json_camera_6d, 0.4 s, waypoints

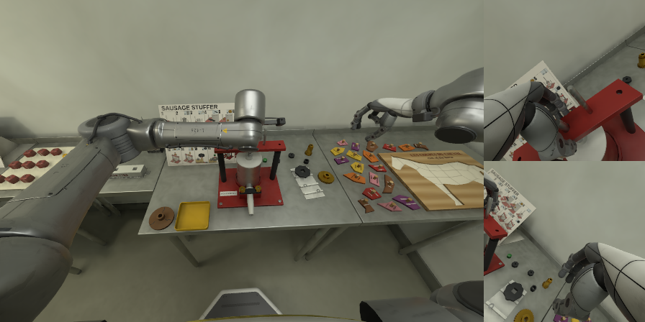R 399 -98 541, -5 56 82, -31 -79 52, 37, tips 14 24 134, 26 78 136, 6 77 135, -11 43 71. L 31 -63 626, 1 70 71, 5 71 -70, 42, tips 14 -20 134, 25 -78 136, 6 -79 136, -11 -79 132. Base. Head -3 46. Camera 637, 0 -69 -72
{"right": {"position": [0.399, -0.098, 0.541], "rotation": [-0.951, 0.224, -0.215, -0.306, -0.795, 0.524], "gripper": 0.037, "thumb": [0.014, 0.024, 0.134], "index": [0.026, 0.078, 0.136], "middle": [0.006, 0.077, 0.135], "ring": [-0.011, 0.043, 0.071]}, "left": {"position": [0.031, -0.063, 0.626], "rotation": [0.999, -0.042, 0.032, 0.052, 0.712, -0.701], "gripper": 0.042, "thumb": [0.014, -0.020, 0.134], "index": [0.025, -0.078, 0.136], "middle": [0.006, -0.079, 0.136], "ring": [-0.011, -0.079, 0.132]}, "base": [0.000, 0.000, 0.000], "head": [-0.054, 0.803]}

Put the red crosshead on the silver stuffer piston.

{"right": {"position": [0.399, -0.097, 0.541], "rotation": [-0.951, 0.224, -0.214, -0.306, -0.795, 0.524], "gripper": 0.038, "thumb": [0.014, 0.023, 0.134], "index": [0.026, 0.078, 0.136], "middle": [0.006, 0.077, 0.135], "ring": [-0.011, 0.043, 0.071]}, "left": {"position": [0.032, -0.049, 0.641], "rotation": [0.999, -0.042, 0.032, 0.053, 0.712, -0.701], "gripper": 0.027, "thumb": [0.016, -0.052, 0.125], "index": [0.024, -0.061, 0.132], "middle": [0.006, -0.069, 0.133], "ring": [-0.012, -0.074, 0.131]}, "base": [0.000, 0.000, 0.000], "head": [-0.054, 0.803]}
